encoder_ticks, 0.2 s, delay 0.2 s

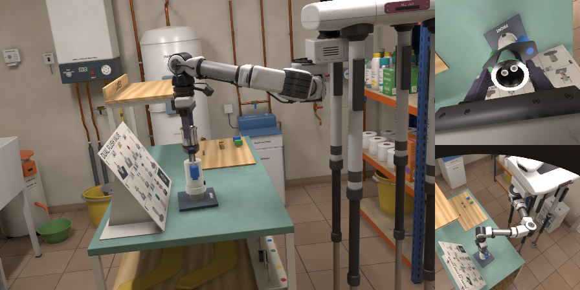R joints -79 100 76 98 79 102 161, 680 244 248, 1 1 -100, 5 100 1, 66. Torso joints 679. Base. Camera 483 1548 572, 8 -96 -28, -99 -5 -10
1147,3182,2912,3169,2942,3208,3881,66,679,0,0,2048

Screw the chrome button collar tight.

1143,3203,2930,3167,2925,3190,3569,66,679,0,0,2048
